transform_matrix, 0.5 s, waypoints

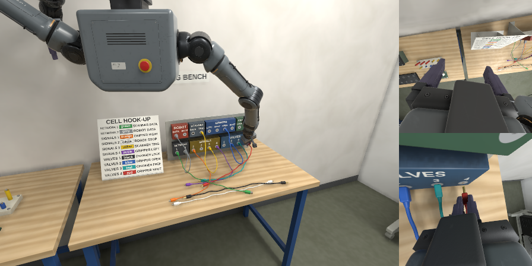R 502 -589 87, 63 -16 -76, 30 -85 42, 13. L 243 438 685, 10 -1 -99, 2 -100 2, 94. Base. Camera -850 -263 714, 93 2 -38, 2 -100 0
right matrix: 0.718 0.304 0.626 0.502 0.498 -0.853 -0.157 -0.589 0.486 0.425 -0.764 0.087; gripper: 0.013
left matrix: 0.995 0.017 0.103 0.243 0.018 -1.000 -0.013 0.438 0.102 0.015 -0.995 0.685; gripper: 0.094
base: 0.000 0.000 0.000

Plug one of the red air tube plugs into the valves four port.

right matrix: 0.727 0.294 0.621 0.503 0.491 -0.854 -0.170 -0.589 0.480 0.428 -0.765 0.084; gripper: 0.000
left matrix: 0.995 0.016 0.103 0.243 0.018 -1.000 -0.015 0.438 0.102 0.017 -0.995 0.685
base: 0.000 0.000 0.001
